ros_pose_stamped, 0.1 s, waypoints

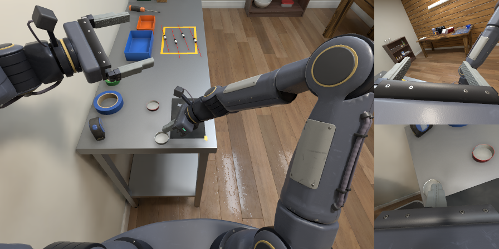R 469 34 48, 13 70 -70, 94 -31 -14, 0. L 456 72 391, 46 -88 -7, -83 -41 -38, 110. Camera 46 -5 635, 59 -5 -80, -8 -100 0
right_pose: {position: {x: 0.4687, y: 0.0341, z: 0.0479}, orientation: {x: -0.761, y: -0.520, z: -0.273, w: 0.277}}
right_gripper: {position: 0.0000}
left_pose: {position: {x: 0.4565, y: 0.0725, z: 0.3913}, orientation: {x: 0.540, y: -0.494, z: 0.641, w: 0.231}}
left_gripper: {position: 0.1100}

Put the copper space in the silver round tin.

right_pose: {position: {x: 0.4638, y: 0.0420, z: 0.0449}, orientation: {x: -0.760, y: -0.520, z: -0.270, w: 0.282}}
left_pose: {position: {x: 0.4563, y: 0.0718, z: 0.3912}, orientation: {x: 0.540, y: -0.494, z: 0.642, w: 0.231}}
